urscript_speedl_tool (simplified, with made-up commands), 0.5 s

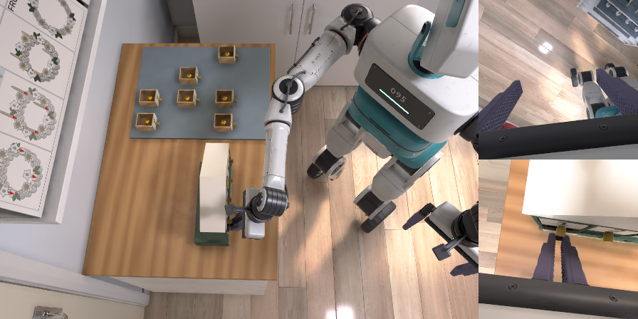R -51 1159 277, -38 93 1, 3 0 100, 11. L 414 943 169, 0 100 0, -65 0 76, 128. Base. Camera 2126, -3 92 39, 100 3 0

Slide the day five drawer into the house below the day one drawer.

right: speedl(in_tool([0.009, 0.000, 0.004, 0.00, 0.00, 0.00]), a=5)
right: rq_move(212)
left: speedl(in_tool([0.000, 0.000, 0.000, 0.00, 0.00, 0.00]), a=5)
left: rq_move(0)
set_base([0.000, 0.000, 0.000])
